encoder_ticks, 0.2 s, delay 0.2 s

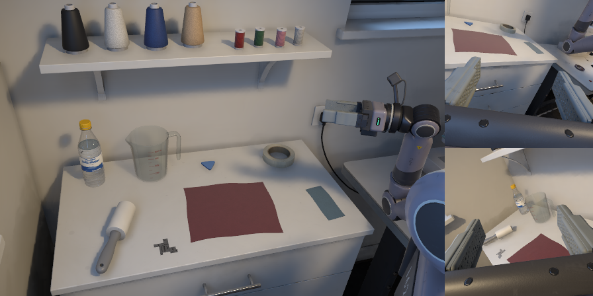R joints 30 45 36 139 -115 88 27, 396 -368 352, 98 20 -8, 18 -96 -22, 94. L joints 11 28 0 124 -77 70 -37, 380 122 158, 19 -98 -7, -97 -20 13, 94. Torso joints 334. Camera 247 466 772, 38 -74 -56, -87 -49 5
2393,2563,2455,3631,740,3054,2356,94,2169,2370,2053,3460,1174,2839,1625,94,334

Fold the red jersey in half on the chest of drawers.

2448,2557,2351,3547,766,3046,2301,94,2168,2370,2053,3459,1174,2839,1624,94,335
